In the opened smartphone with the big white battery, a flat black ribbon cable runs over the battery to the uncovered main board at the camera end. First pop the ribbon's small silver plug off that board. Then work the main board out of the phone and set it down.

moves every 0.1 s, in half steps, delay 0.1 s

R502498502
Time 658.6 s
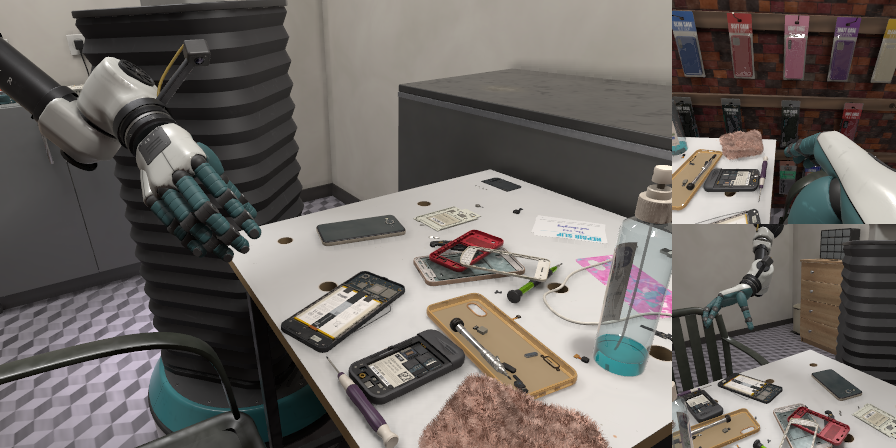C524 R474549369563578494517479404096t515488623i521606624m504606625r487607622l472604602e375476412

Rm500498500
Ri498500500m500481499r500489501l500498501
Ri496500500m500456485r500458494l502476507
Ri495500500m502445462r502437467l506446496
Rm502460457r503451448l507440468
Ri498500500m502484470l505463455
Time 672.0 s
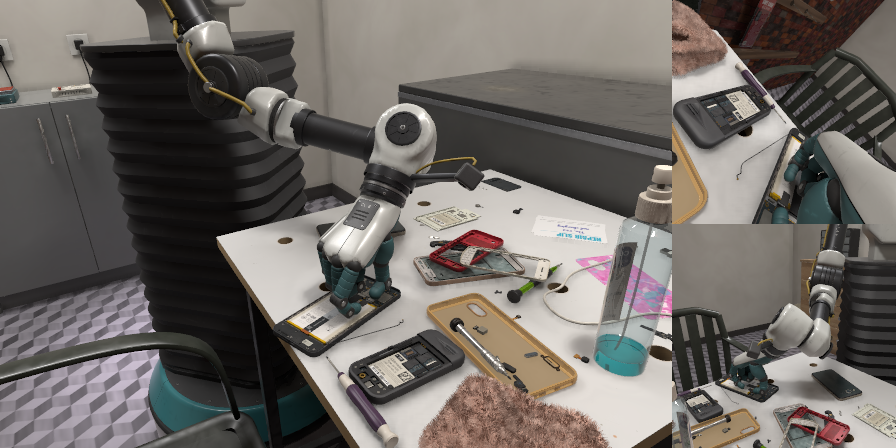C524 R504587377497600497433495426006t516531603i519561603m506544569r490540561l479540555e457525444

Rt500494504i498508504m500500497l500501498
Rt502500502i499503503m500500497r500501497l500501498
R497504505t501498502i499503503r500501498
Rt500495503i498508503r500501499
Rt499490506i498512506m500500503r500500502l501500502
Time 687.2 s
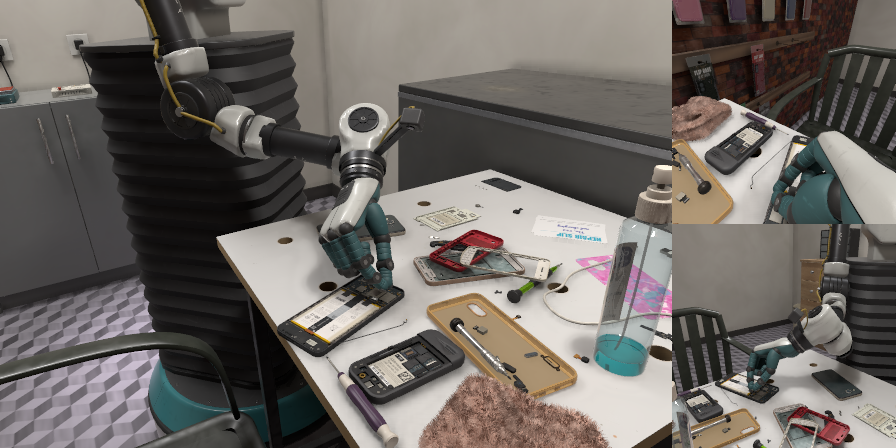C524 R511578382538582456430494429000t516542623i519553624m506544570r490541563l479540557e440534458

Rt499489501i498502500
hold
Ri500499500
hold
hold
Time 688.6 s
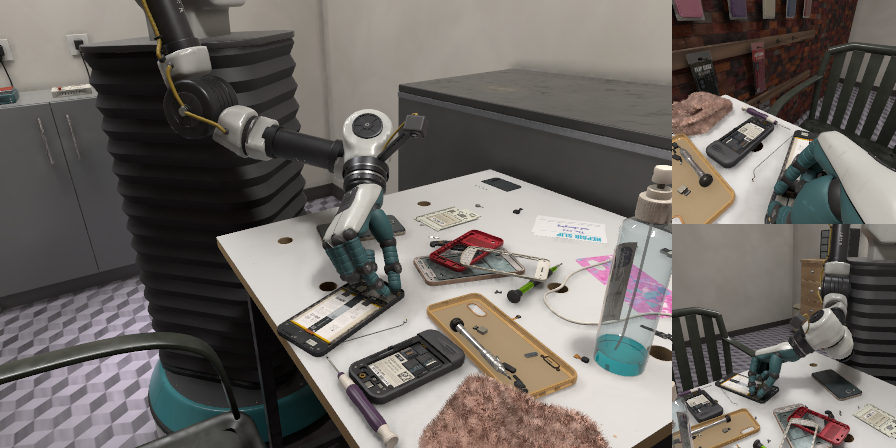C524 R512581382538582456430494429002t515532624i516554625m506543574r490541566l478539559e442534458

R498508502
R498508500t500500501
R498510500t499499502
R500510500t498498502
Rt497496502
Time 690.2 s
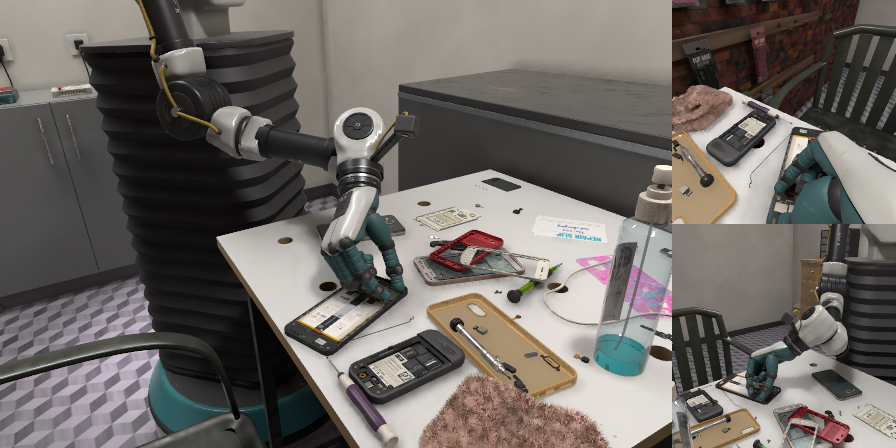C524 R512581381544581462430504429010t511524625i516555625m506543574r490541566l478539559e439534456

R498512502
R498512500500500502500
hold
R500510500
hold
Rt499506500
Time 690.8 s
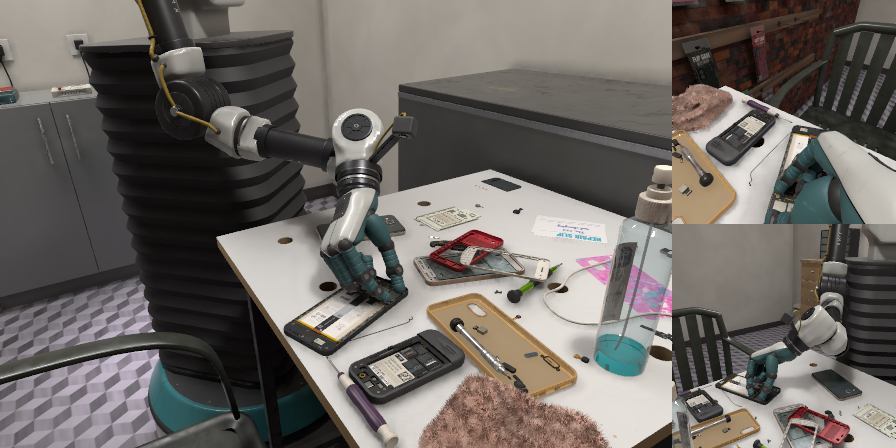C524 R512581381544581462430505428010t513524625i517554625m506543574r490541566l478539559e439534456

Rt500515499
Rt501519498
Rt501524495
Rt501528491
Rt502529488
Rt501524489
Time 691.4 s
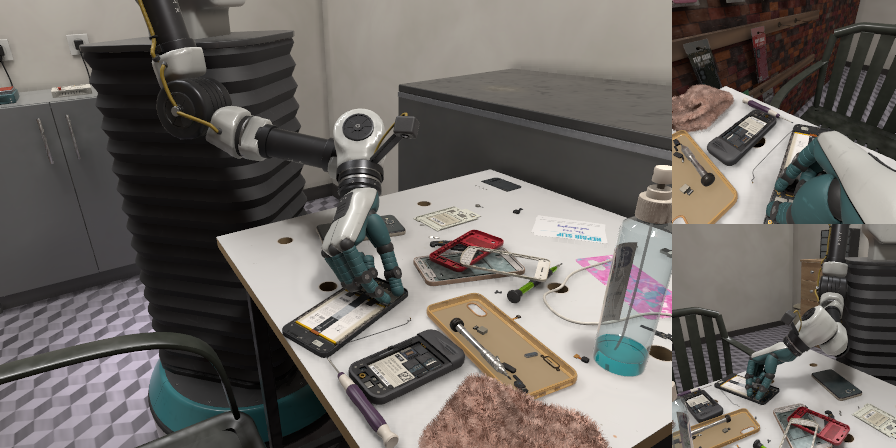C524 R512581381544581462430504428003t514534626i516560626m506543574r490541566l478539559e439534456

Rt501519490
Rt501515491
Rt501513493
Rt501511495
Rt500510498
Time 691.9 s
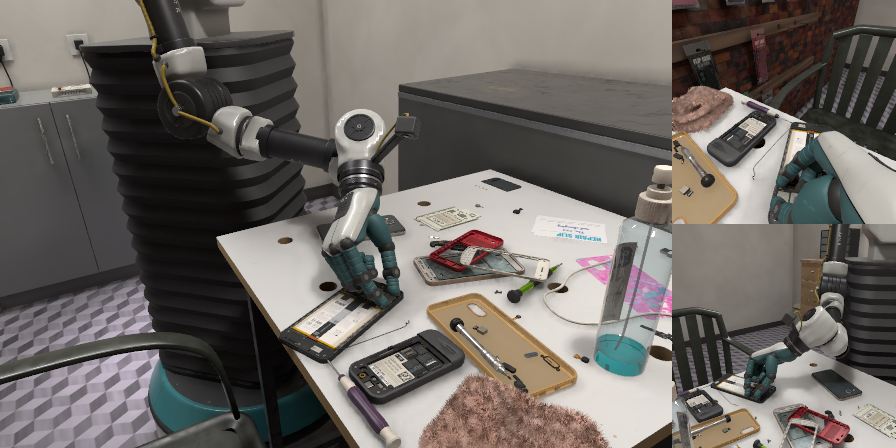C524 R512581381544581461430503429002t514536622i516563627m506543574r490541566l478539559e440534456

Rt500508500
Rt501511499
Rt501509499
R498510502t501506500
R498506502t501503500
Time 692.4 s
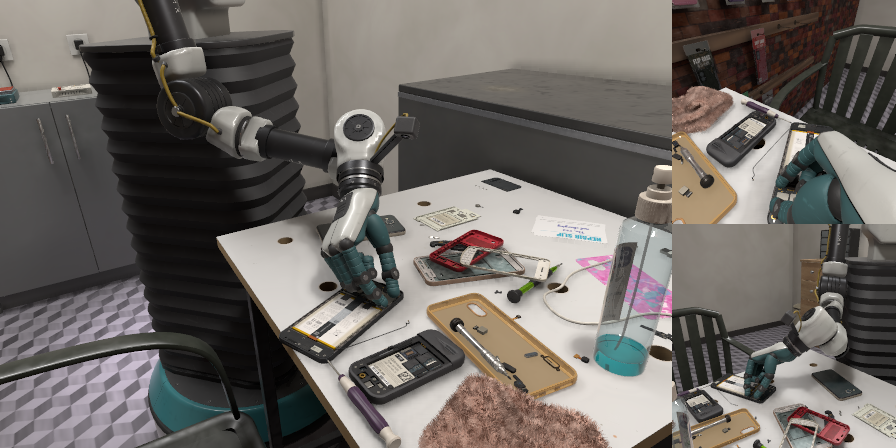C524 R512581381544581461430503428001t514536625i516562627m506543574r490541566l478539559e439534456

R498502502t500500499
R498498502504500499500t500497499
R498496502506500497500t500495498
R498492502509500494500t501496497
R498490500510500490500
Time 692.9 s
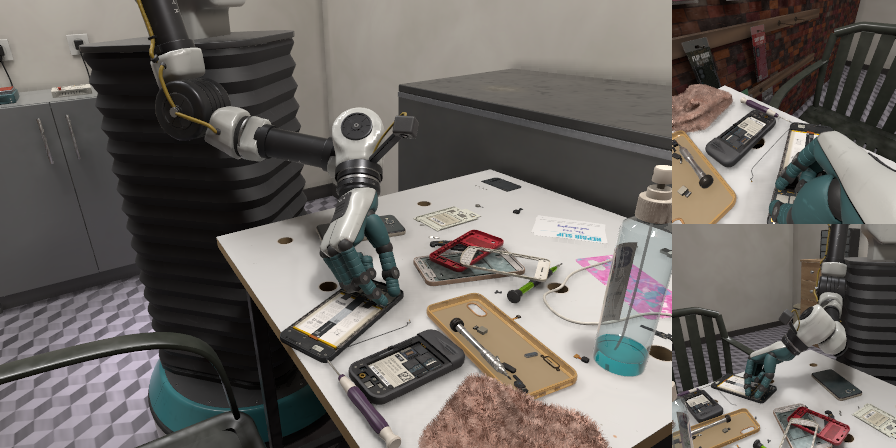C524 R512581381545582464431506428004t513532624i516559626m506543574r490541566l478539559e438534456

R498490498512500489500t502502499
R495492497512500489500t502505500
R495492497514500489500t502504501
R498492498510500490500
R500494500505500495500
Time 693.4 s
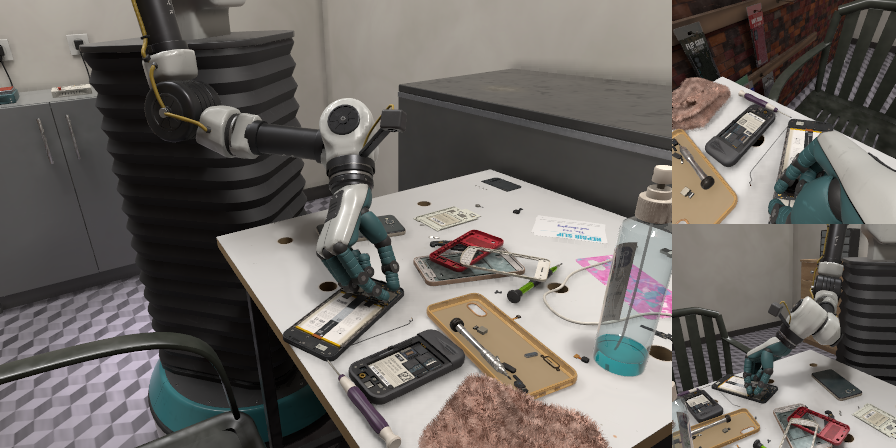C524 R511580380552581473432521430000t516534623i516555625m506543574r490541566l478539559e434534452

hold
hold
R501496506495496505500t499498501i499506500
R504496509490492512500
R504498511487490515500
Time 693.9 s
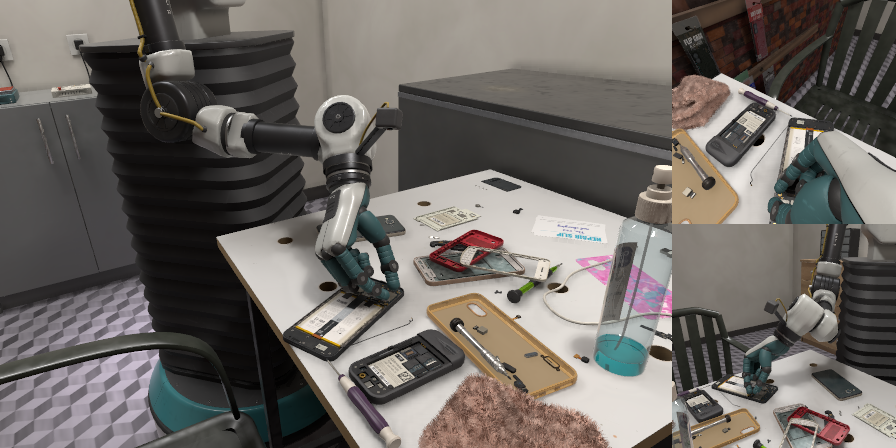C524 R511580381552581473433520429002t516534624i516558625m506543574r490541566l478539559e435535453

R506498511485490515500
R506496511485488515500
R506496511486488513500
R503496506491494508500
hold
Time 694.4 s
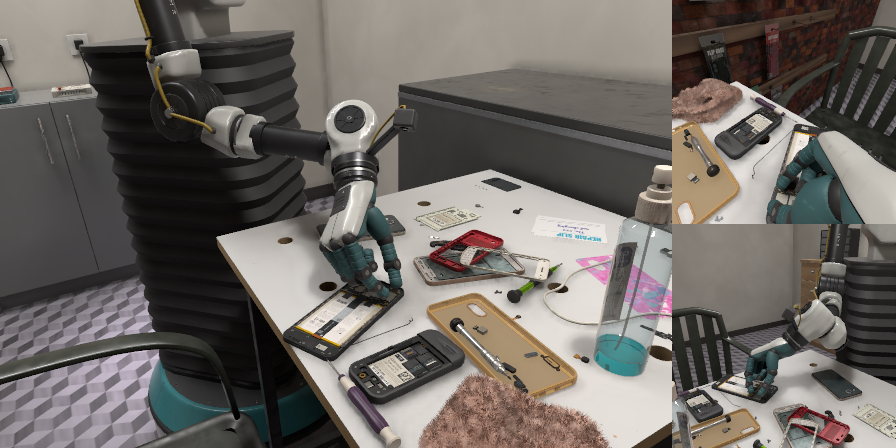C524 R513580383544584468438503421004t515533624i516561625m506543574r490541566l478539559e437535457

R500498502498500500500
hold
hold
hold
R500500502
R500504500
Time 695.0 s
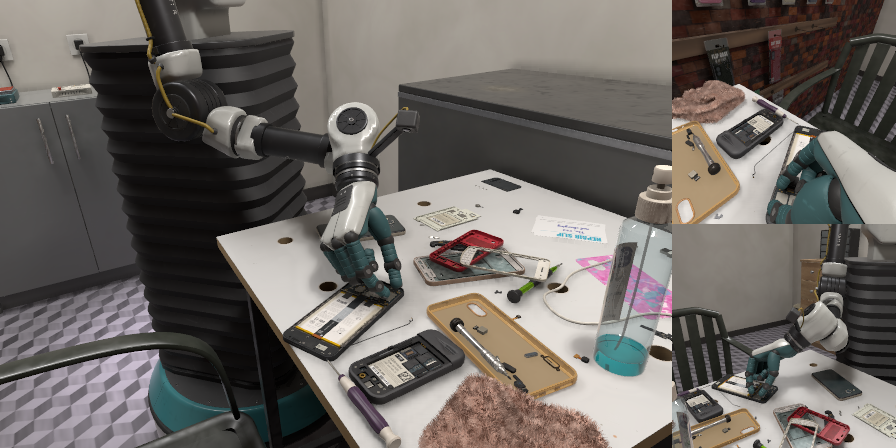C524 R513580383544584467438501421004t515533624i516561625m506543574r490541566l478539559e437535457

R500504500
R500502500
R498502502
hold
R498500502
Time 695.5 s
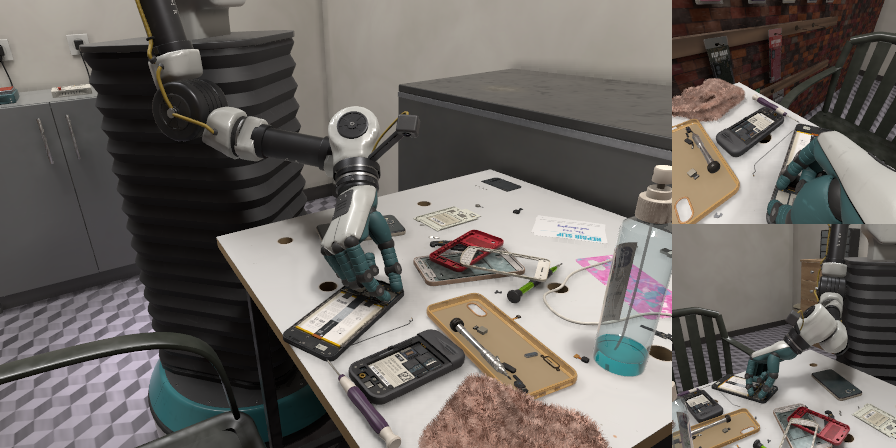C524 R513581383544584467438501421004t515533624i516561625m506543574r490541566l478539559e437535457

Rt500502500
Rt500507498i501494498m500500498r500500499l501501499
R500498502t501512497i502489497m500500497r500500497l501500497
Rt500509498i501492498m500500497l501500497
Rt500506498m500500497r500500497l501500497
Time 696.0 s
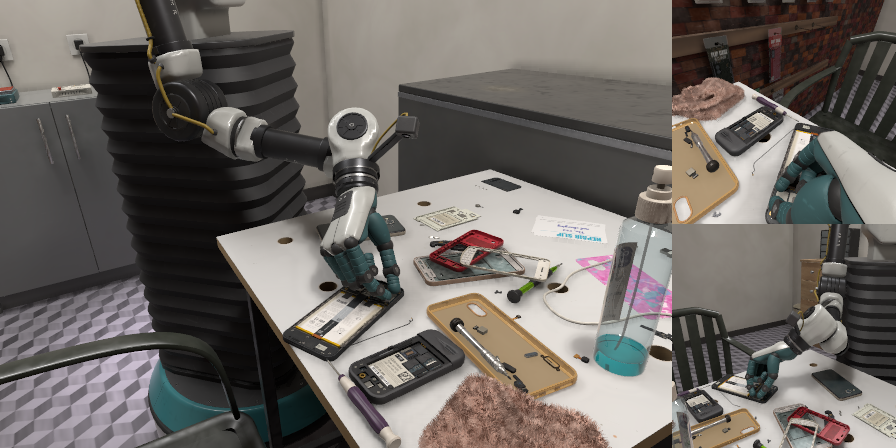C524 R513582383544584467438501421000t516537623i516556624m507543572r490541564l479539557e437535457

R500498502t500502499i500499499m500500497r500500497l500500498
R500500502t499500500i500501500m500500497l500500498
Rt500499500m500500497r499501498l500501499
hold
Rt499495501i499503501m500500506r500500505l500500505
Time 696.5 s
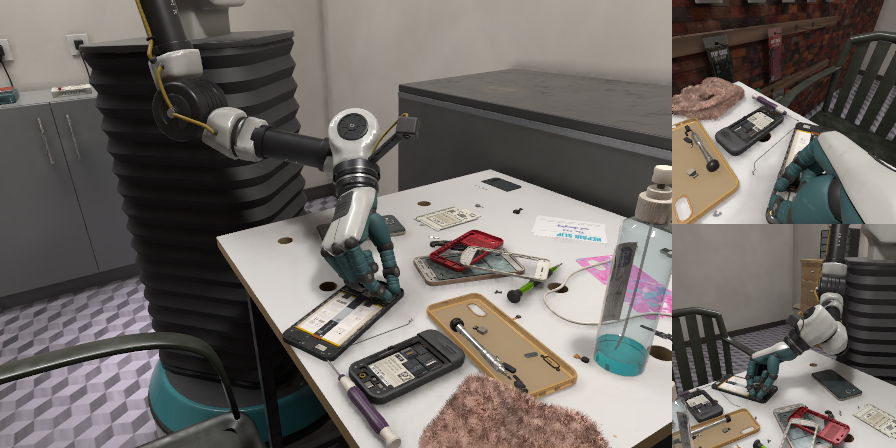C524 R513582383544584467438501421000t516538623i516557624m507544567r490541560l479540554e437535457

Rt499494501
Rt499494502
Rt499495502i500503501r500500502
R500500502
R500504502t498496501
Ri499503501
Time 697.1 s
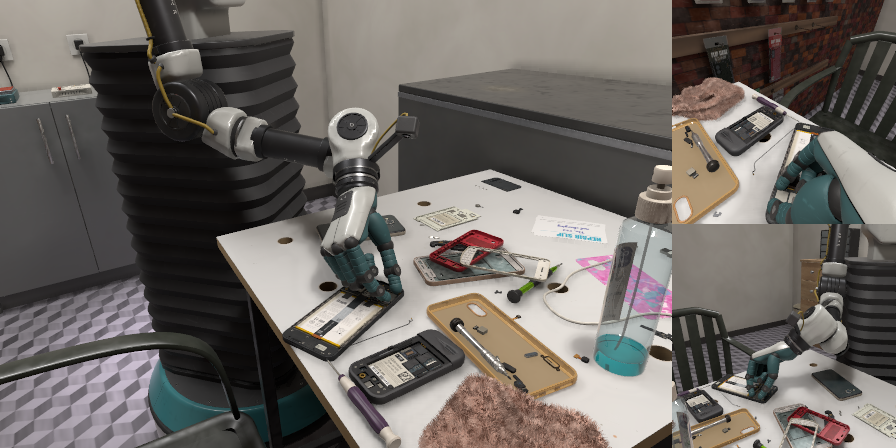C524 R513582383544583467438501421002t516534625i516559625m507544574r490541566l479539559e437535457

hold
Rt498495501
Rt497495501i499504501
hold
Rt498503500i500497501
Rt499505500
Rt499505500i501495500
Rt499507499i501493499
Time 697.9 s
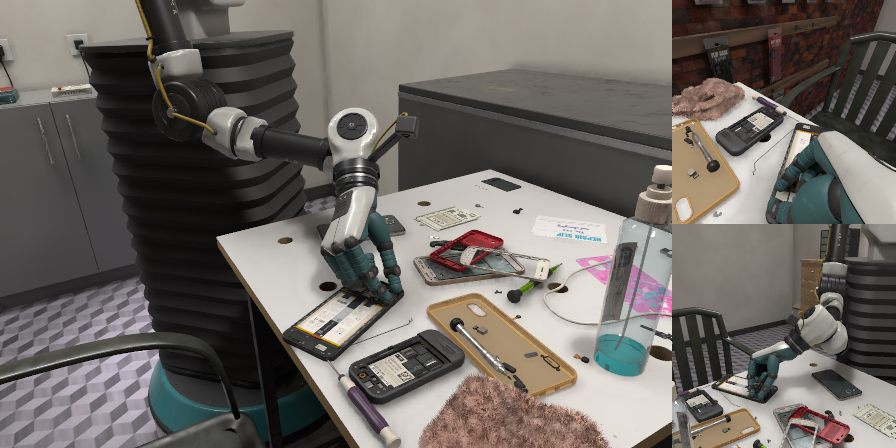C524 R513582383544583467438501421000t516536625i516557626m507544574r490541566l479539559e437535457

hold
Rt500511496i502488496m500500499r500500499l500500499
Rt501520492i504480491m500500497r500500497l500500497
Rt502526488i505473486
Rm500500497r500500497l501501497
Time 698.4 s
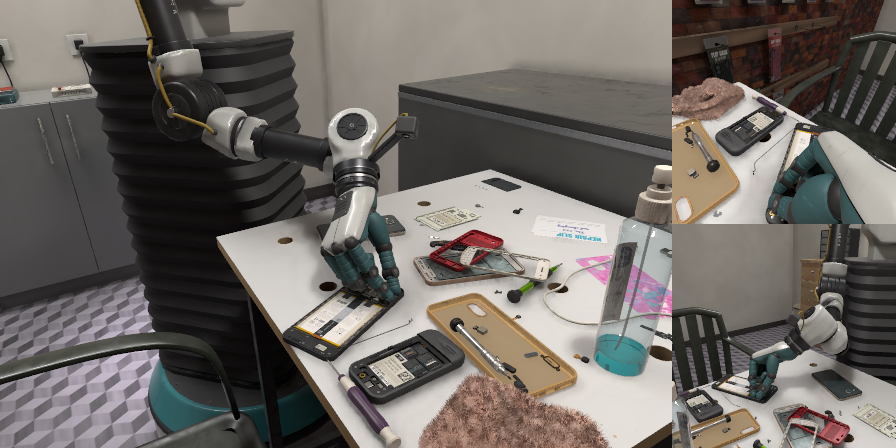C524 R513582383544583467438501421000t516538625i516554626m507544572r490541564l479539557e437535457

Ri505474487m500500497r500500497l501501498
R500504502m500500497l501501498
Rm500500497r500500497l500500498
hold
Rm500500497r500501497l500500498
R502504502505500507500
R504502499511500516500m500500497r499501498l500501498
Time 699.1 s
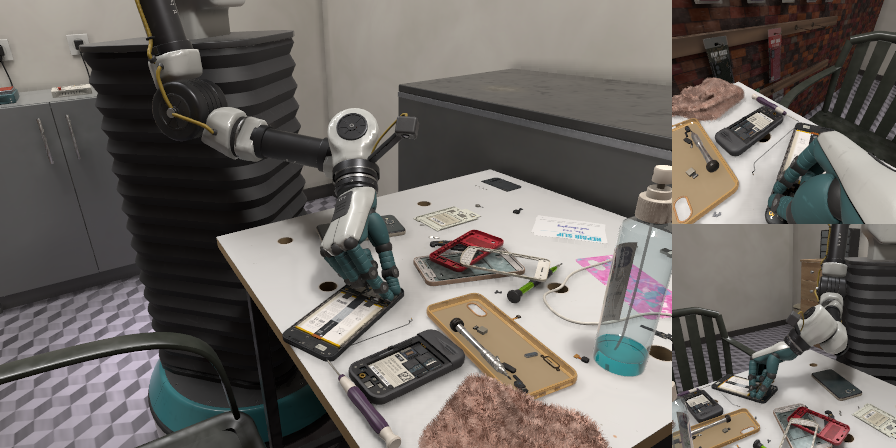C524 R513582383544584467438501421000t517538625i517554626m507544565r490541558l479540553e438535457

R506500497517500523500
R507500496519500525500
R507500496519500525500m500501499r500501499
R507500496519500525500
R507500496519500525500
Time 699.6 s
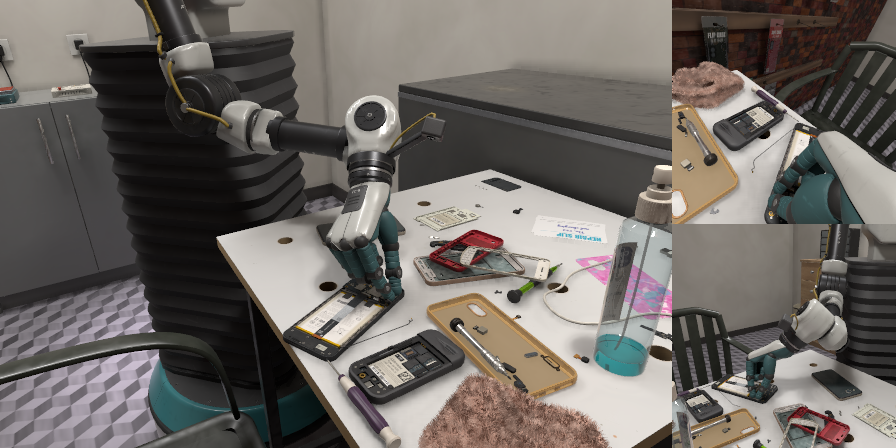C524 R513581382527594479438501422000t517538625i517554626m507544563r490542556l478541551e448531452

R507502496521500526500
R506502499516498519500
R502504502508498511500
R500504502
hold
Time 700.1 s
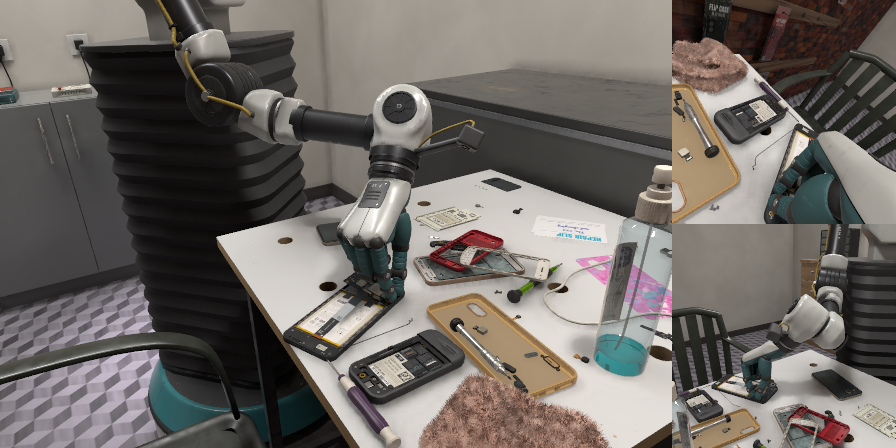C524 R514581382513599490438500421000t517538625i517554626m507545563r490542556l478541551e455528449

hold
R500500502
R500496502502500500500
R498494502504500497500
R498490502505500493500
R499488504504500491500t501520492i503481491r500501499
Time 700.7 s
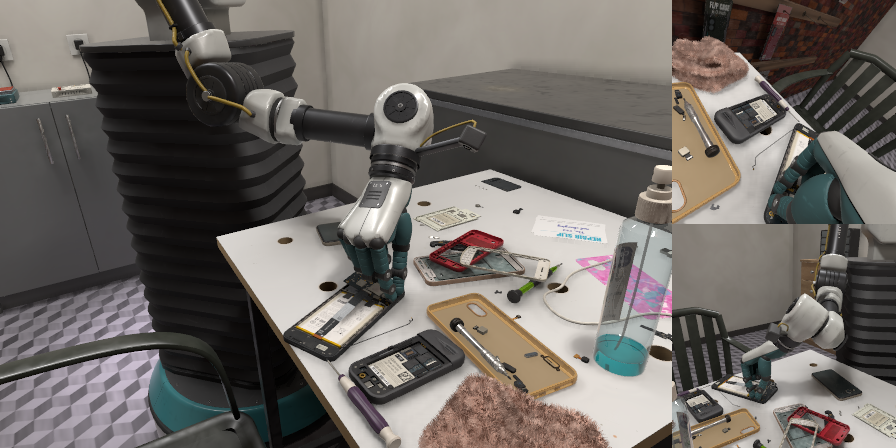C524 R514581382514599492438502422000t516538625i517554626m507545563r490542556l478541551e454528449

R501486506504500489500t501513495i502487495l500501499
R502490510502500489500
R505490513500500490500
R506490521498500490500t502513496
R507492527497502494500
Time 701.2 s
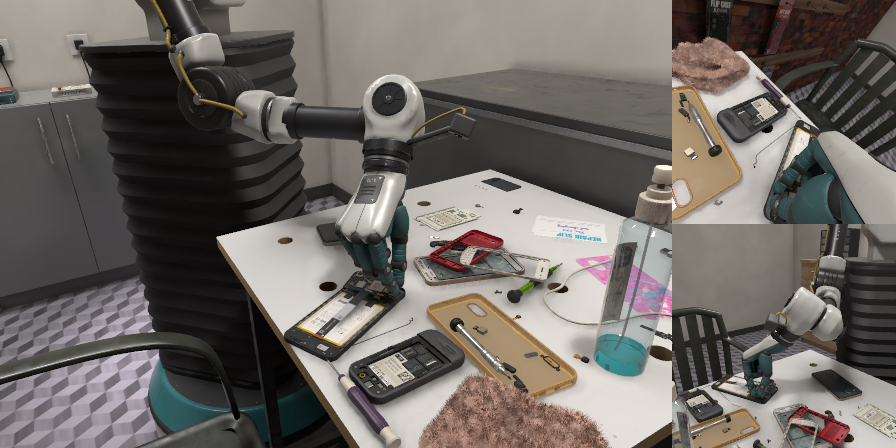C524 R515579384523597494439509422000t514539624i517555626m507545563r490543555l478542550e450530450

R509494535495502497500
R512494538494500499500
R508496543492500500500
R506498542488500500500
R503502536488500502500
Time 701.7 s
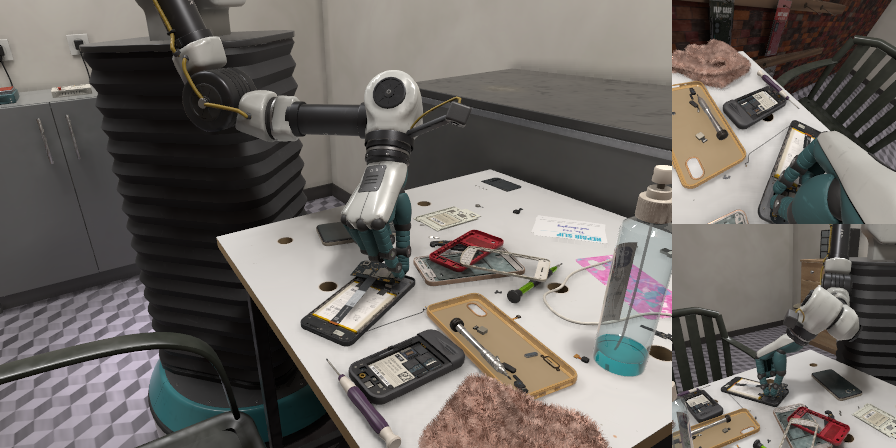C524 R517578392525596489438507422000t514539625i517554626m507545563r490543555l478542550e451531458

R503504526490500502500
R503502514494500501500
hold
R498496502
hold
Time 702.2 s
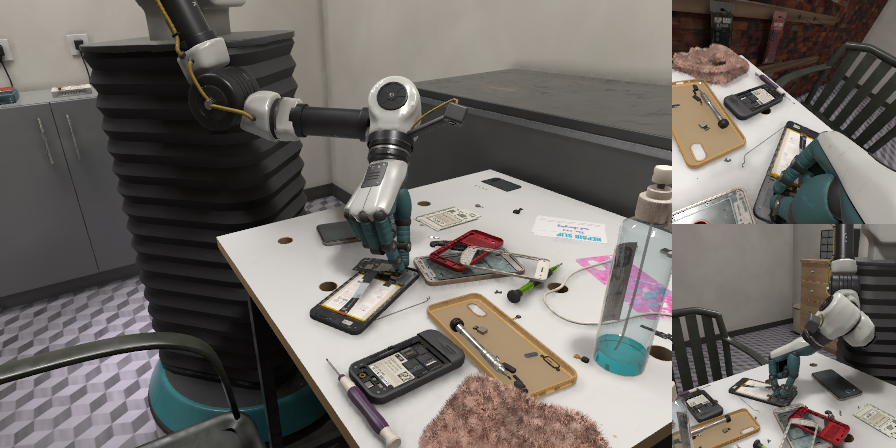C524 R518579396524596483438501421000t514539625i517554626m507545563r490543555l478542550e451532462

R498496502
hold
R500496500502500500500
R500494498510500500500
R499490494518500500500
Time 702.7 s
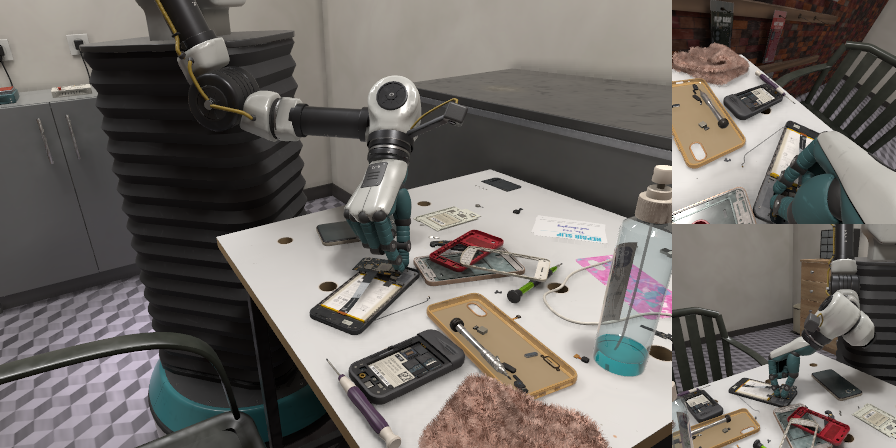C524 R518579396524596485438503421000t514539625i517554626m507545563r490543555l478542550e451532461

R498488492528500499500
R496490493533500493500
R494490491537498489500t502513495
R494492491538498484500
R494492491535498483500t502514495i502485494
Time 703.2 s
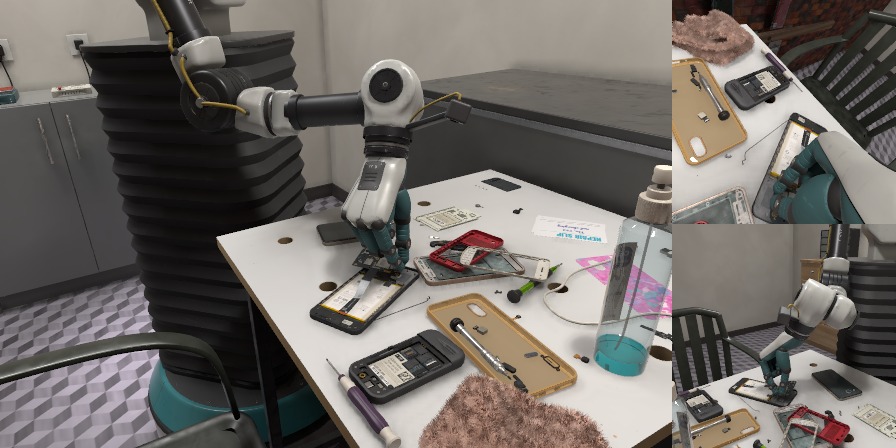C524 R518577395530594513440529425000t514539625i517554626m507545563r490543555l478542550e449530450

R495494493535500483500t502513496i501487495
R493496493535500483500t502516494i501484493
R492496491537500481500t502518493i502481492
R492496491537500481500t503521491i504479490
R494496491535500481500t504524490i505477489
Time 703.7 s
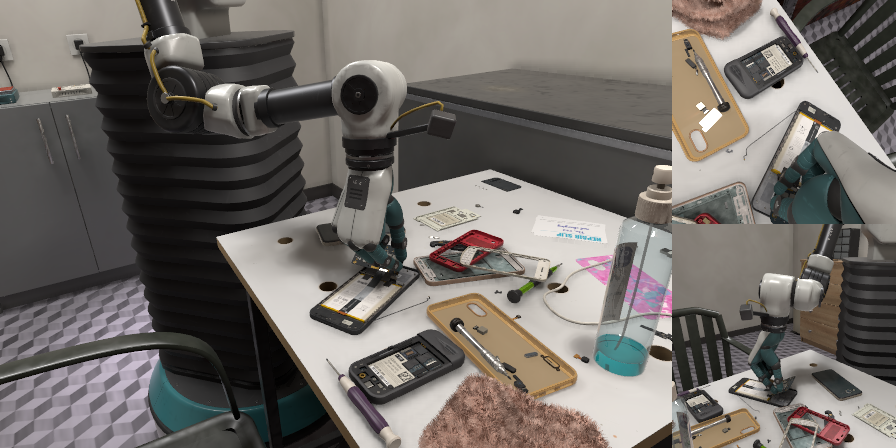C524 R517577393544581540447559439000t513538625i516554626m507545563r490543555l478542550e441528435

R495496495529500484500t505526488i505474487
R495498497522500488500
R498496498513500493500t504523491i504479490
Rt503515495i502486495
Rt503513495i502488495
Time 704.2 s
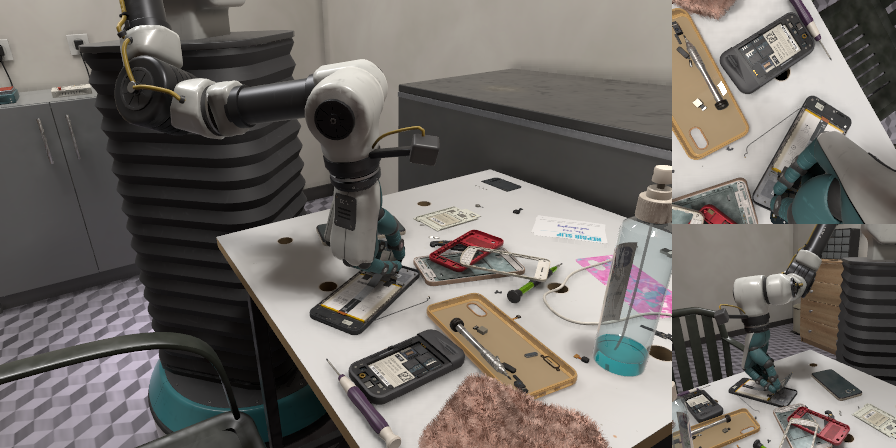C524 R516576392551569552453573450000t513538625i516554626m507545563r490543555l478542550e437524428

hold
hold
Rt502513496
hold
hold
